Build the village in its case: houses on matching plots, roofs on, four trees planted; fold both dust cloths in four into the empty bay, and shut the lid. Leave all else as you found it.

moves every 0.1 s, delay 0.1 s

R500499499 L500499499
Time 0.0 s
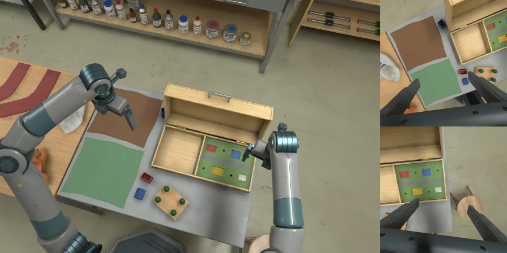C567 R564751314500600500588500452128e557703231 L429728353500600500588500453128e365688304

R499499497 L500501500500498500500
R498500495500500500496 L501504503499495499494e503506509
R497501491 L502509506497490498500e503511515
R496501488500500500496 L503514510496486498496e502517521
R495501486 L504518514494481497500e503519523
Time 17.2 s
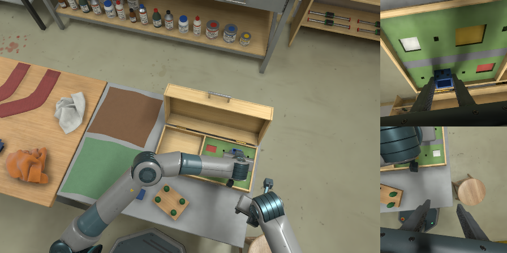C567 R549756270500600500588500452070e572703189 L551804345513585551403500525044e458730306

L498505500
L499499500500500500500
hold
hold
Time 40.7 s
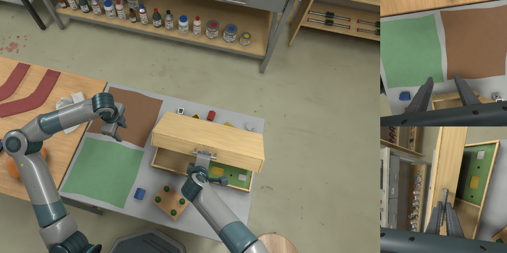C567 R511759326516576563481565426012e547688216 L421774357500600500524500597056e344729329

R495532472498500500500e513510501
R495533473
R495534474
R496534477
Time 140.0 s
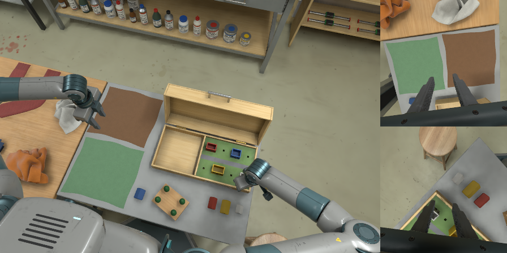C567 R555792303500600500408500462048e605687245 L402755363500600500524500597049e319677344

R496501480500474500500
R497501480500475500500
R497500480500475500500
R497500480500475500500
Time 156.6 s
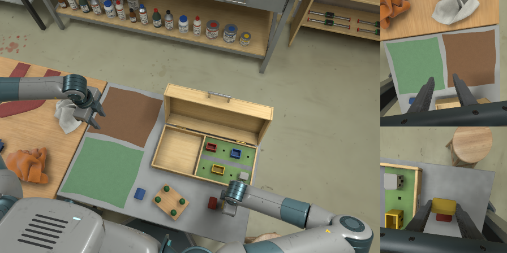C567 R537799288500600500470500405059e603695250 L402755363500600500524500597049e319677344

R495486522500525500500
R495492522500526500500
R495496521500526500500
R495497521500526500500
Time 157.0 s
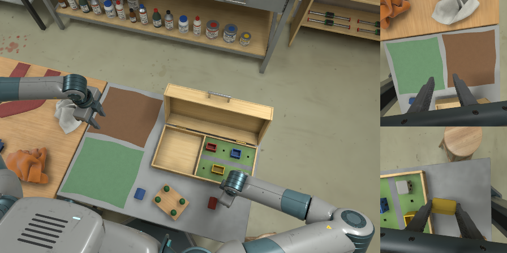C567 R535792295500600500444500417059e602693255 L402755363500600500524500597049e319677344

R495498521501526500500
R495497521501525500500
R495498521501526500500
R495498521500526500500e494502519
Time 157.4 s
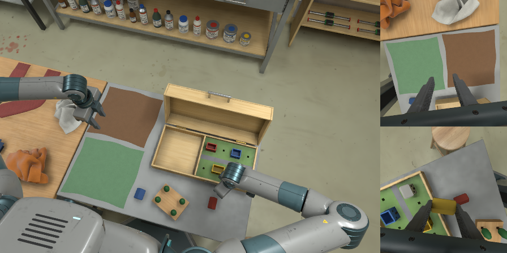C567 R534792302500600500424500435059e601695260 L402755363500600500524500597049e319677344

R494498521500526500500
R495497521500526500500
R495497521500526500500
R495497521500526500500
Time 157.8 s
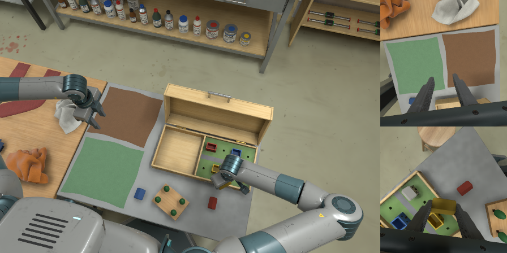C567 R532791309500600500409500459059e599696265 L402755363500600500524500597049e319677344

R495498521501525500500
R495498521501525500500
R495498521501526500500
R495498521500526500500e491504518
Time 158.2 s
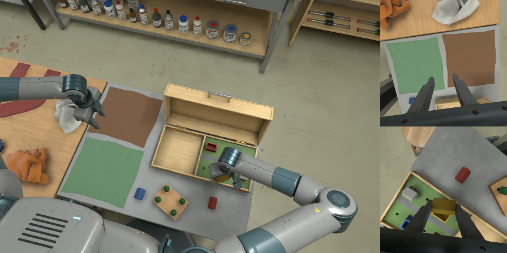C567 R531791315500600500402500482059e597697268 L402755363500600500524500597049e319677344

R495498520500525500500e491503518
R496499518500523500500
R496502516500520500500
R497506514501518500500
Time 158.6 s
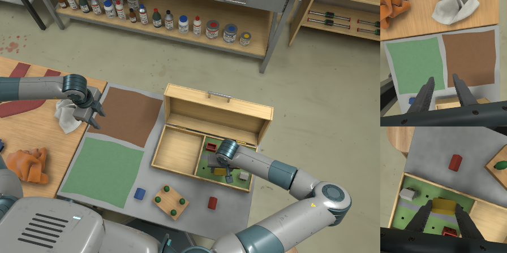C567 R529791322500600500401500512059e594698274 L402755363500600500524500597049e319677344

R498512509
R499515505501507500500
R499513502
hold
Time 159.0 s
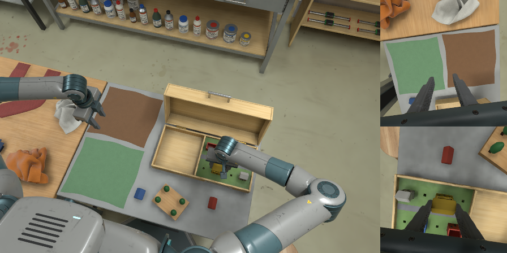C567 R529794325500600500403500524059e593701275 L402755363500600500524500597049e319677344

hold
R500500499
hold
hold
R500500499499500500500
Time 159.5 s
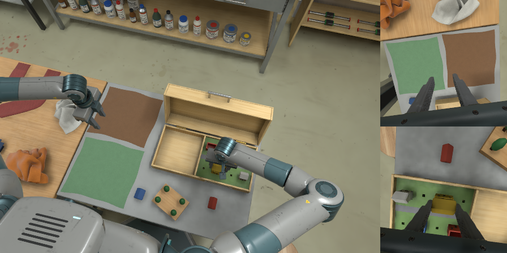C567 R529796325500600501403500525059e593702275 L402755363500600500524500597049e319677344

R501503499
R501505499
R500506499499500500500
R500506499
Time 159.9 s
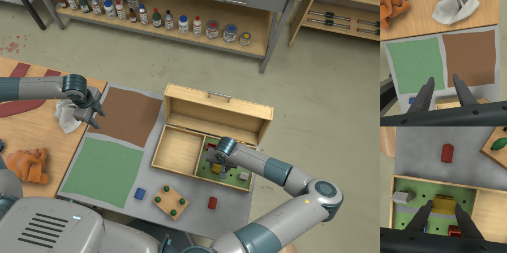C567 R529797325500600499403500525059e593703276 L402755363500600500524500597049e319677344

R500506499
R500506499
R500506499
R500506499
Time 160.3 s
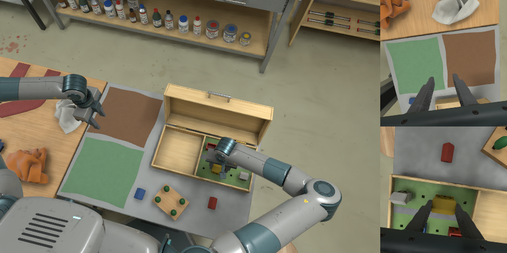C567 R529799325500600499403500525059e592704276 L402755363500600500524500597049e319677344

R500507499
R499506499
R499506499
R500505499
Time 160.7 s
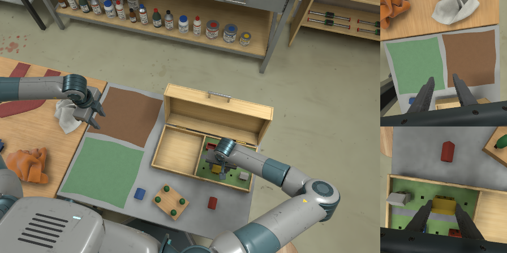C567 R529801325500600499403500525059e592705276 L402755363500600500524500597049e319677344

R500499499
hold
hold
hold
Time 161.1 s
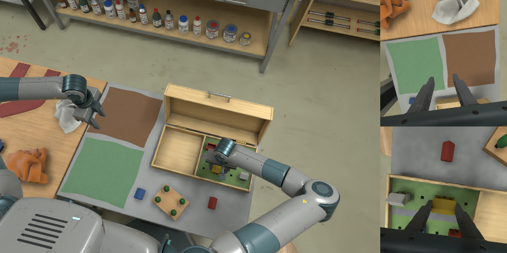C567 R529801325500600499403500525059e592705276 L402755363500600500524500597049e319677344

hold
hold
R500499499500500500513
hold
hold
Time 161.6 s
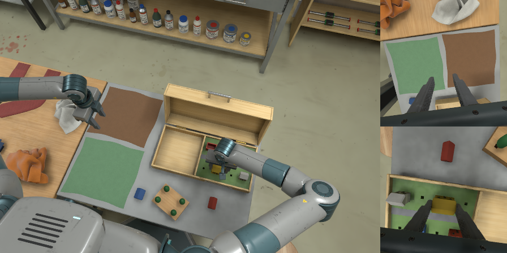C567 R529801325500600499403500525072e592705276 L402755363500600500524500597049e319677344

hold
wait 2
R499490499
R499480498
R499469496501496500500
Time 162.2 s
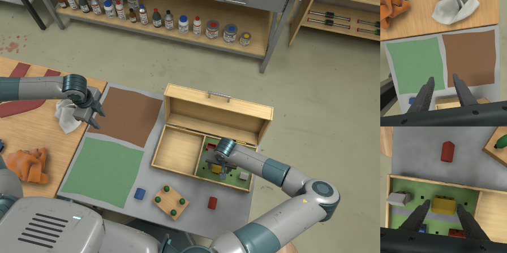C567 R529799325500600499403500525072e592704276 L402755363500600500524500597049e319677344

R498466492501491500500
R497471487502485501500
R497480483503481501500
R497490481503478502500
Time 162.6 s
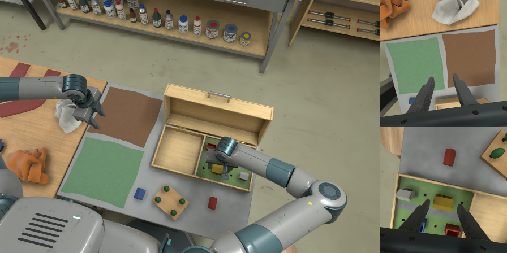C567 R528790322499600501401499513072e595700273 L402755363500600500524500597049e319677344

R497496480503476502497e507493487
R497499480503475502500
R496500479503475502500
R496501479503475502500
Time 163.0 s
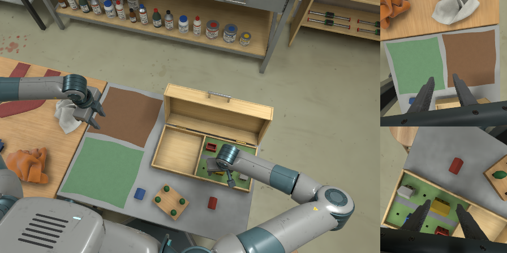C567 R528789317497600504401497487069e597698268 L402755363500600500524500597049e319677344

R495501478503475502500
R496501479503475502500
R496501479503475502500
R496501479503475502500
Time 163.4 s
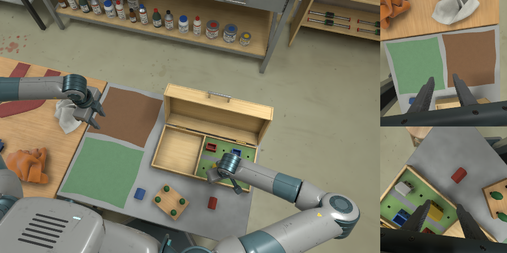C567 R526790310493600506408496461069e599697263 L402755363500600500524500597049e319677344

R496501479503475502500
R496501479503475502500e505495486
R496501479503476502500e505493487
R496501479503476502500e505494486
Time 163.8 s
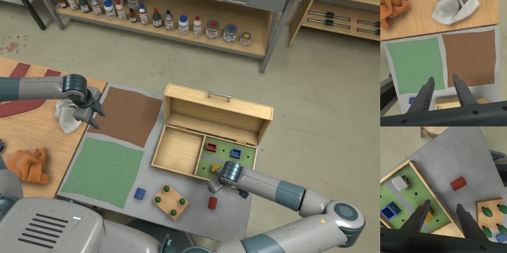C567 R525790304490599507422496438069e601696258 L402755363500600500524500597049e319677344

R495501479503475502497
R496501479503475502500
R495501479503475502500
R496502478503475502500
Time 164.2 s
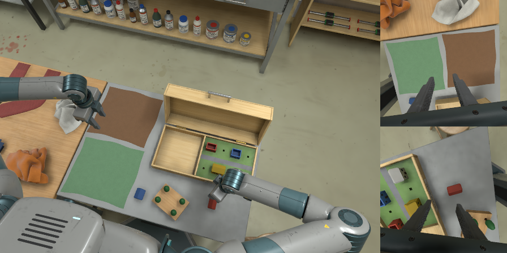C567 R524791299486599507438497421066e602695255 L402755363500600500524500597049e319677344

R496504478503475502500
R496508478504475502500
R496515479503476502500
R496529483502481502500e499510498
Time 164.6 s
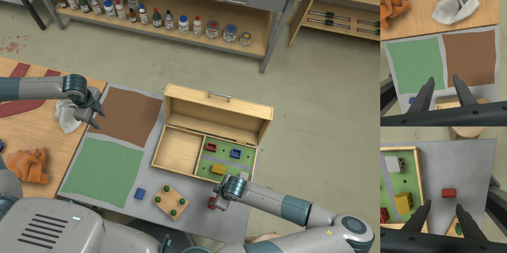C567 R523793292482598506464499407066e604695248 L402755363500600500524500597049e319677344

R498541488502487501500e496516505
R498547493501493501500
R499546496
R500538498
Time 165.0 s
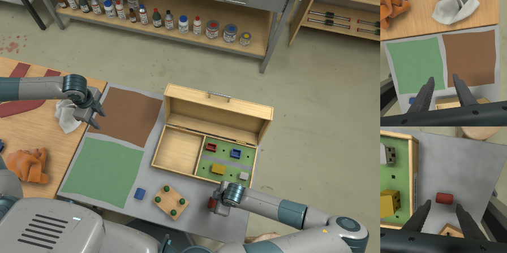C567 R523806289480598505475500403066e602701250 L402755363500600500524500597049e319677344

R500529498
R500518498
hold
hold
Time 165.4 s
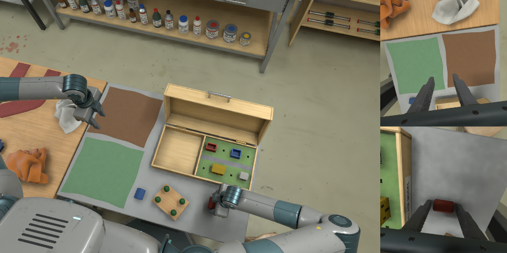C567 R523814289480598505475500403066e601704251 L402755363500600500524500597049e319677344

hold
hold
R500500500500500500496
hold
R500499500500500500496
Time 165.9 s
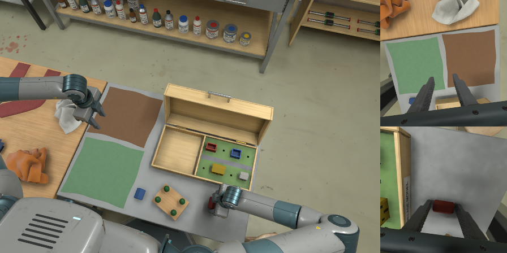C567 R523814289480598505475500403062e601705251 L402755363500600500524500597049e319677344

R499499499
R499499499500500500496
hold
R500499499500500500496
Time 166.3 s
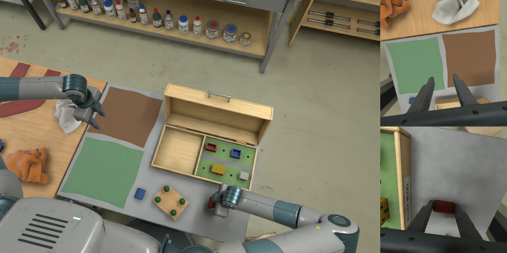C567 R523814289480598505475500403055e601705251 L402755363500600500524500597049e319677344

hold
R500499499500500500496
hold
R499499499500500500496
R499499499500500500505
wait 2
R500490501
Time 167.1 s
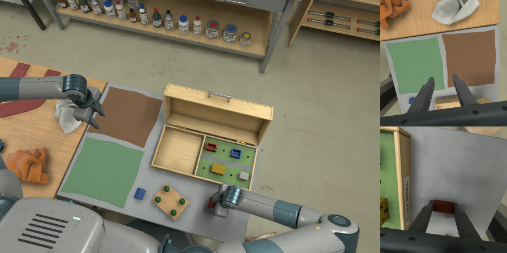C567 R523814289480598505475500403051e601705251 L402755363500600500524500597049e319677344

R500479502
R501464504e505480498
R501452505e507473496
R501443509500502500500e506471496
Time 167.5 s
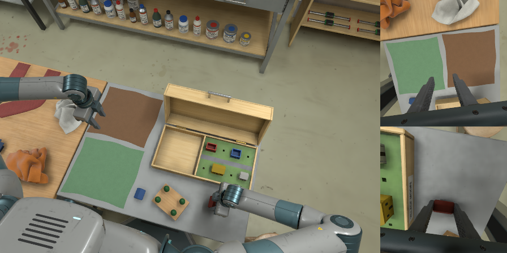C567 R523808290480598505475500403051e602700250 L402755363500600500524500597049e319677344

R501439514500506500500e506469497
R500447521500512500500
R499459527500518500500
R498474530500522500500
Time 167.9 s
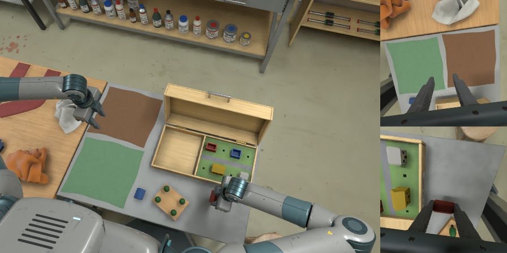C567 R523792293480598506470500405051e604693249 L402755363500600500524500597049e319677344

R498485532500524500500
R498493532500525500500
R498497532501526500500
R498499531501526500500
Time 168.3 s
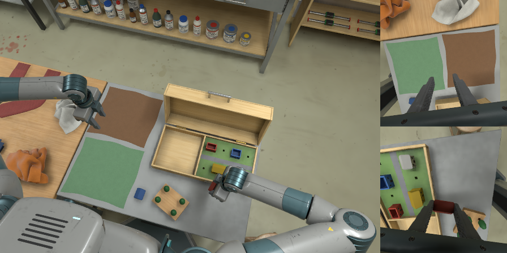C567 R523786304483598511445500416051e602693255 L402755363500600500524500597049e319677344

R498499531501526500500
R498499530500525500500e491506525
R498499531500525500500e491505526
R498499531500525500500
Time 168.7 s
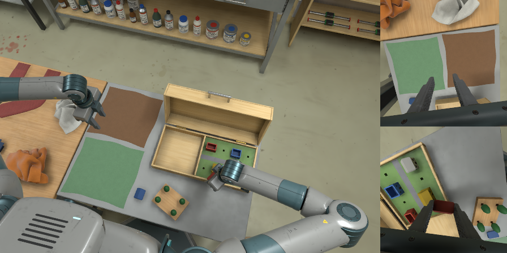C567 R522786313486598515427500432051e601695260 L402755363500600500524500597049e319677344

R498499531501526499500
R498499531501526499500
R498500530501526499500
R498500530501525500500
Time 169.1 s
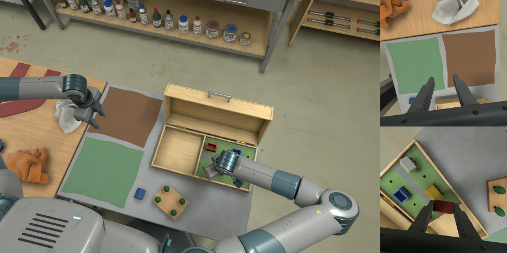C567 R521786324491598519410500457051e597697270 L402755363500600500524500597049e319677344

R498500530501525500500
R499499530501525500500e487505525
R499499530501525500500
R499499530501525500500
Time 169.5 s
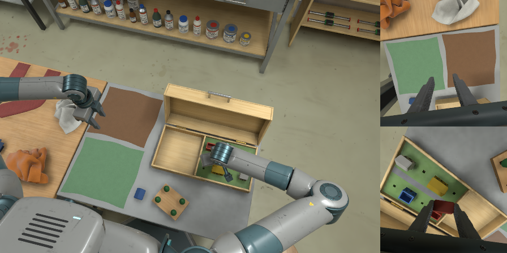C567 R521786332496598520402500480051e594700275 L402755363500600500524500597049e319677344

R499500530500525500500
R499501529500525500500
R499504528500523500500
R500512525501519500500
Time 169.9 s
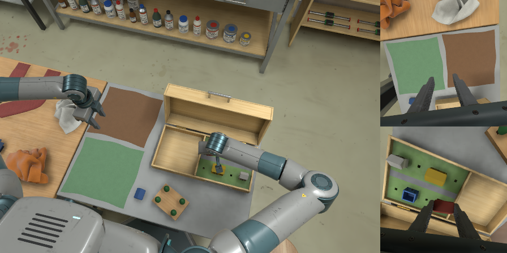C567 R521786342501598521400500506051e589701282 L402755363500600500524500597049e319677344

R501520522501514500500
R501523516
R502522511
R501515506
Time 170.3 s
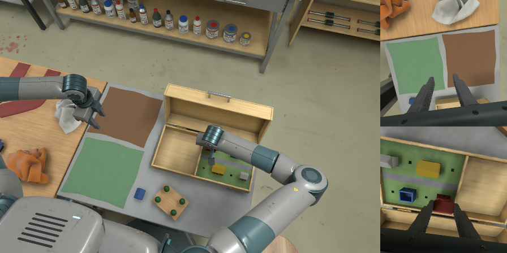C567 R521792350505598520403500524051e584707287 L402755363500600500524500597049e319677344

R501508502
Re498499503
hold
hold
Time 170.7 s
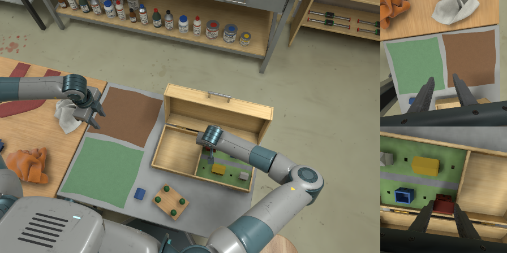C567 R521795351505598521403500525051e584708288 L402755363500600500524500597049e319677344

hold
R501500500
R501502501
R502504503499500500500
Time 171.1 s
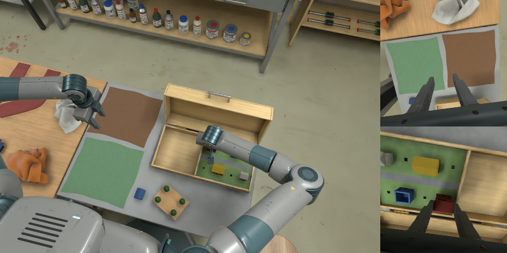C567 R521795351505598521403500525051e584707288 L402755363500600500524500597049e319677344

R502505503
R502504503
R501503502
hold
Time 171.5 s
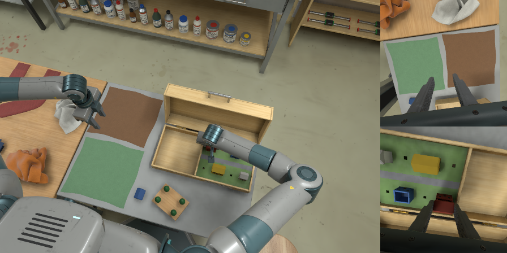C567 R522797352505598520403500525051e583708288 L402755363500600500524500597049e319677344

hold
hold
hold
R500501500
R500502500
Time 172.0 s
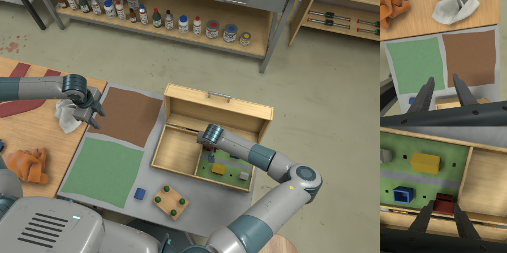C567 R522797353505598520403500525051e583708289 L402755363500600500524500597049e319677344

R500504500
R500505499
R500506499
R500506499
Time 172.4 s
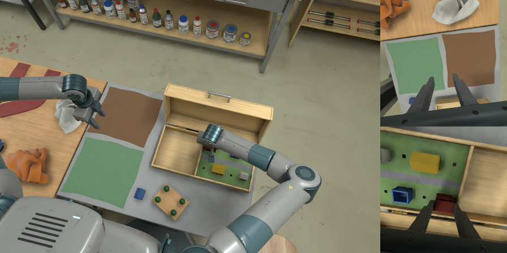C567 R522799353505598520403500525051e583709289 L402755363500600500524500597049e319677344

R500506499
R500506499
R500506499
R500505499501500500500
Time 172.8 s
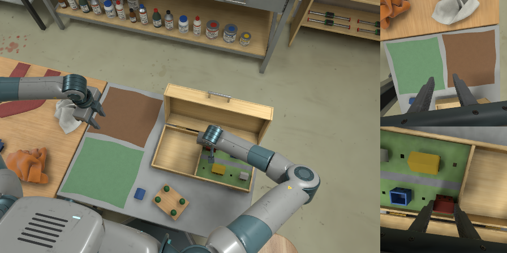C567 R522801353505598519403500525051e582710289 L402755363500600500524500597049e319677344

R500499499500500500500
hold
hold
R500499499500500500500
